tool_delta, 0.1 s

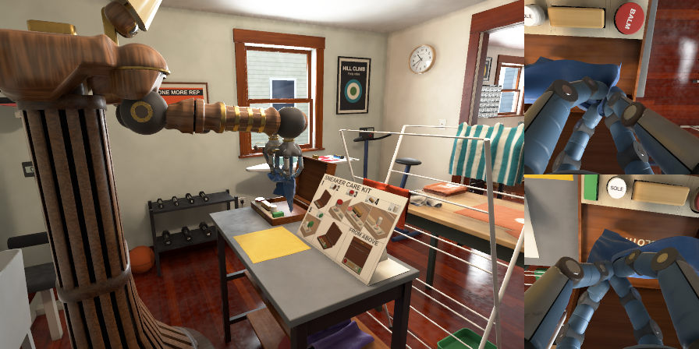R 128 320 1352, 1 100 1, 28 -1 96, 0, tips 0 -8 177, 16 0 172, 0 11 177, -18 1 174. L 60 323 1494, 0 100 0, -94 0 35, 12, tips 0 5 181, 17 -3 180, 1 -27 176, -5 -8 181. Base. Camera 539, -1 22 98, 100 3 0

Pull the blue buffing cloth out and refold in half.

R511488477501501510500t500509495i499500500m501486492r506499497 L508504475500500504488t500482491i479503488m499513494r523508488 B500500500
